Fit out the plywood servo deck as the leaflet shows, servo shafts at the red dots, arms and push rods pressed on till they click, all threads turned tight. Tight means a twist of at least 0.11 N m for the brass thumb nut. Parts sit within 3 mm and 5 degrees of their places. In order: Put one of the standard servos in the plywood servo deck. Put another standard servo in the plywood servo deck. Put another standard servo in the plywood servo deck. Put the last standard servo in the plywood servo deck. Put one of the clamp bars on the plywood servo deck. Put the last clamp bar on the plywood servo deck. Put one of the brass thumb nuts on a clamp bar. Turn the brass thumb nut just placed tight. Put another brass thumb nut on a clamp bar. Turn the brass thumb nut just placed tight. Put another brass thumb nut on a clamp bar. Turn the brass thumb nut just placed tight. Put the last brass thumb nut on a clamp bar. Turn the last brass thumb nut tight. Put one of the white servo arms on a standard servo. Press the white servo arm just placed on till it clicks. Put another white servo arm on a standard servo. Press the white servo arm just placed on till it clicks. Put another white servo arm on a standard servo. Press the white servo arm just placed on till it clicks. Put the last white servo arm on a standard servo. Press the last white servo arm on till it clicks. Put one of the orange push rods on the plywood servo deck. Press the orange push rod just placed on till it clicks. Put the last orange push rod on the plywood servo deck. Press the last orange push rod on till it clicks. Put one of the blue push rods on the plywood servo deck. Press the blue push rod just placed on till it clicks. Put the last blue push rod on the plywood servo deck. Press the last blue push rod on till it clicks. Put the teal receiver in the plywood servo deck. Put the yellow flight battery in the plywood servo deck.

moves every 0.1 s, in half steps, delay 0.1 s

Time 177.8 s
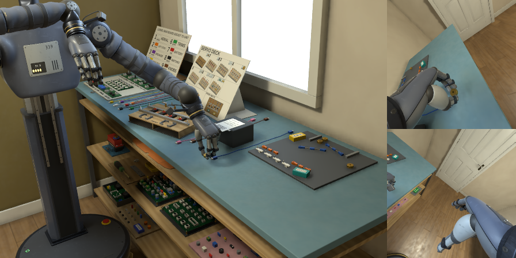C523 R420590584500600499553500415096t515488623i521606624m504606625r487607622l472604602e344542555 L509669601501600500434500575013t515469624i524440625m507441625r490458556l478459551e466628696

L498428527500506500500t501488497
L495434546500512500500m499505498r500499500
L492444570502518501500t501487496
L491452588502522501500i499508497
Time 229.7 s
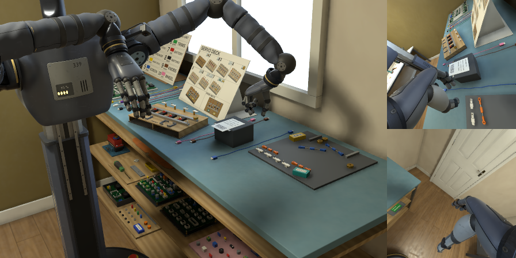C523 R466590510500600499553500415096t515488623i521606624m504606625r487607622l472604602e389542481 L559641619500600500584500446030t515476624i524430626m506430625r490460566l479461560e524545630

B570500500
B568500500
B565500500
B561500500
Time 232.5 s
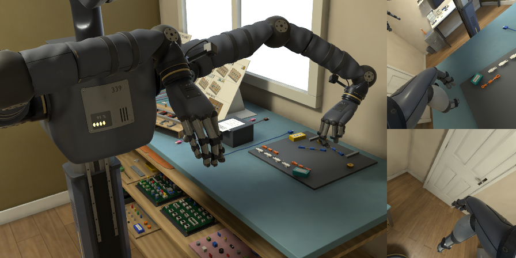C523 R505590448500600499553500415096t515488623i521606624m504606625r487607622l472604602e428542419 L608646564499600500581500558030t515476624i524430626m506430625r490460566l479461560e563560579

L519510514501426498500
L519510514500426500500
L521510515500426500500
L521510515501426498500
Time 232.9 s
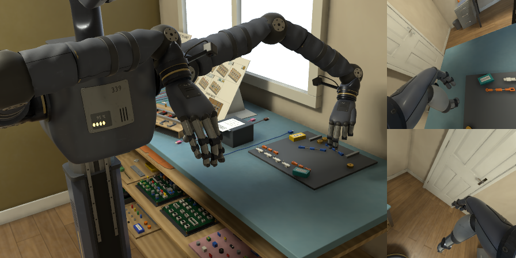C523 R505590448500600499553500415096t515488623i521606624m504606625r487607622l472604602e428542419 L612648567500600500538500592030t515476624i524430626m506430625r490460566l479461560e561557582

L519510514501426498500e491466499
L519510514499428497500
L518510516501428498500
L519510514500426500500
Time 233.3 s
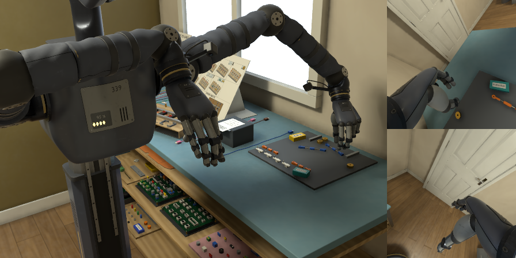C523 R505590448500600499553500415096t515488623i521606624m504606625r487607622l472604602e428542419 L616650570500600500491499600030t515476624i524430626m506430625r490460566l479461560e559551583

L521510515500426500500
L519510514501426498500
L521510512501426498500
L521510512501426498500
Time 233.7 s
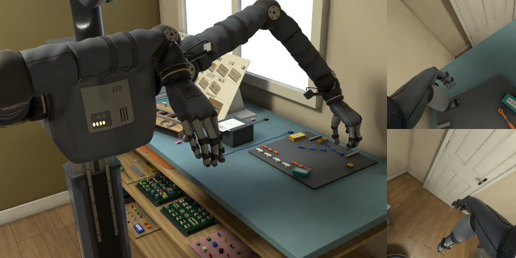C523 R505590448500600499553500415096t515488623i521606624m504606625r487607622l472604602e428542419 L621653574499600500434499575030t515476624i524430626m506430625r490460566l479461560e557546584

L521510512501428498500
L518508513501436498500
L514508511501446498500
L514508511500448500500e477530549
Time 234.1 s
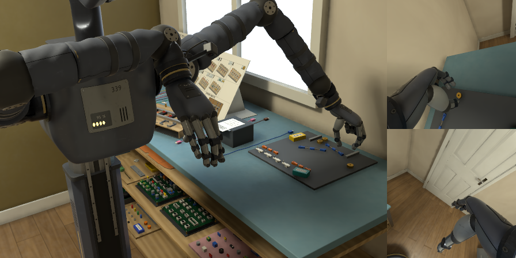C523 R505590448500600499553500415096t515488623i521606624m504606625r487607622l472604602e428542419 L626655577500600500405500532030t515476624i524430626m506430625r490460566l479461560e554545587

L517510510500440500500e483540543
L519514511500436500500e495544527
L517522510501442498500
L514534508503454499500
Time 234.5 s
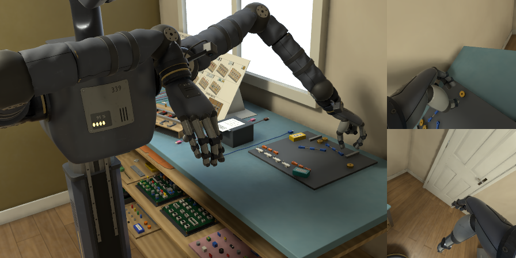C523 R505590448500600499553500415096t515488623i521606624m504606625r487607622l472604602e428542419 L629657579500600499401499489030t515476624i524430626m506430625r490460566l479461560e551553596

L510540506503472499500
L505540503502486501500
L501532503500494500500
L499522502
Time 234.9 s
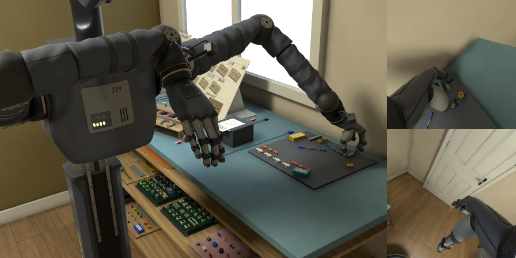C523 R505590448500600499553500415096t515488623i521606624m504606625r487607622l472604602e428542419 L631664580500600500406500466030t515476624i524430626m506430625r490460566l479461560e554561595

L500510500
hold
hold
hold
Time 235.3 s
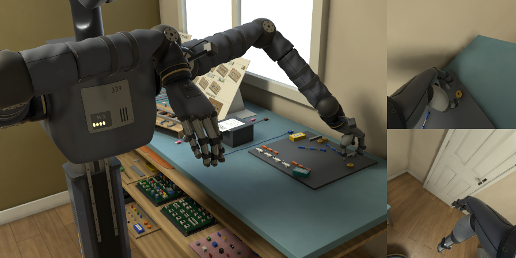C523 R505590448500600499553500415096t515488623i521606624m504606625r487607622l472604602e428542419 L631669581500600500406500465030t515476624i524430626m506430625r490460566l479461560e555563594

hold
L500506500
L500514500
L499522497
L501526498
L500524500
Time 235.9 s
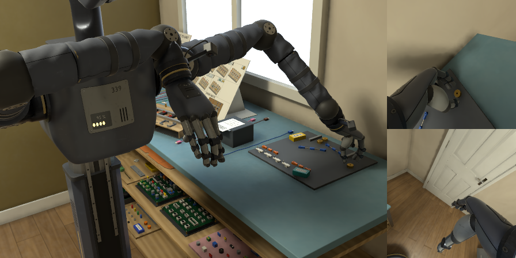C523 R505590448500600499553500415096t515488623i521606624m504606625r487607622l472604602e428542419 L631671580500600500406500465030t515476624i524430626m506430625r490460566l479461560e556565593

L498520499
L500512500
L500506500
L500502500
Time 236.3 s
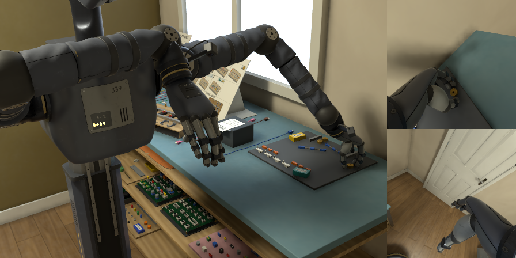C523 R505590448500600499553500415096t515488623i521606624m504606625r487607622l472604602e428542419 L631676580500600500406500465030t515476624i524430626m506430625r490460566l479461560e557568592

hold
hold
Lt500495500i500506500m500505500
hold
Lt500495500i500507500m500505500
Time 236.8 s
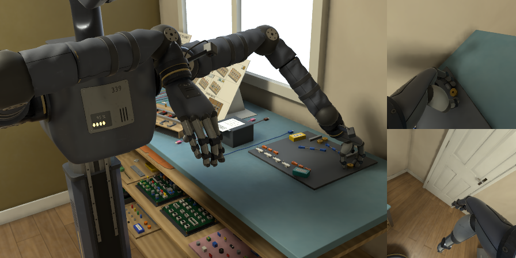C523 R505590448500600499553500415096t515488623i521606624m504606625r487607622l472604602e428542419 L631676580500600500406500465028t515475624i524431626m506431625r490460566l479461560e557569592

Lt500496500i500507500m500505500
Lt500496500i500507500m500505500
Lt500496500i500507499m500505500
Lt500498500i500503499m500501500
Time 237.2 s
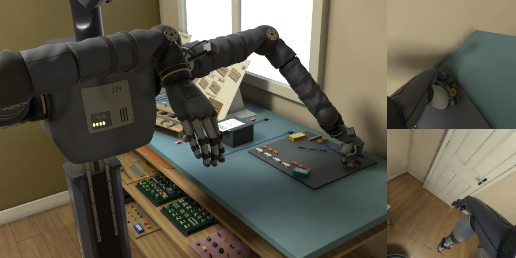C523 R505590448500600499553500415096t515488623i521606624m504606625r487607622l472604602e428542419 L631676580500600500406500465016t515470625i524439626m506438626r490460566l479461560e557569592

Lt501493497i499504498m500502498r500500499l500500499
Lt502487496i499506498m500504497r500500497l501500497
Lt502484495i498507497m500506497
Lt502486496r500500497
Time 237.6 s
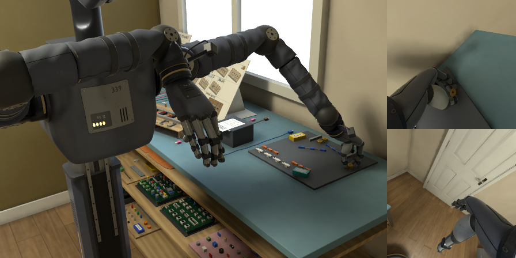C523 R505590448500600499553500415096t515488623i521606624m504606625r487607622l472604602e428542419 L631676580500600500406500465014t515469624i524441626m506439625r490460565l479461559e557569592

Li498508497m500506498r500500497l501500497
hold
Lr500500497
Li499508498r500500497l500500498
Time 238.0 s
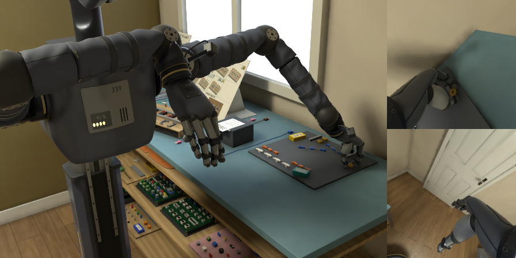C523 R505590448500600499553500415096t515488623i521606624m504606625r487607622l472604602e428542419 L631676580500600500406500465013t515468624i524441625m506439625r490460561l479461555e557569592

hold
L500496500r500499497l500500498
L500490500
L500482500
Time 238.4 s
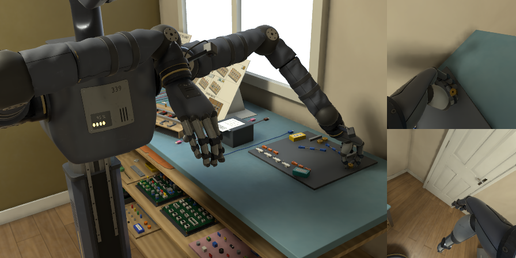C523 R505590448500600499553500415096t515488623i521606624m504606625r487607622l472604602e428542419 L631676580500600500406500465013t515468624i524441626m506439625r490460559l479461553e557569592

L498470499r500499499l500499499
L498456499
L497442498
L493436496500498500500r499499499l500499499
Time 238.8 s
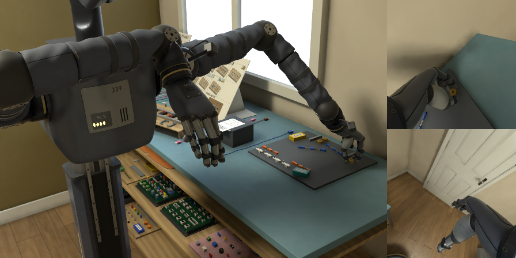C523 R505590448500600499553500415096t515488623i521606624m504606625r487607622l472604602e428542419 L631670580500600500406500465013t515468624i524441626m506439625r490458557l479460552e556564593

L481436489500494500500
L465440477500490500500
L446446462500484500500
L430452450499476502500
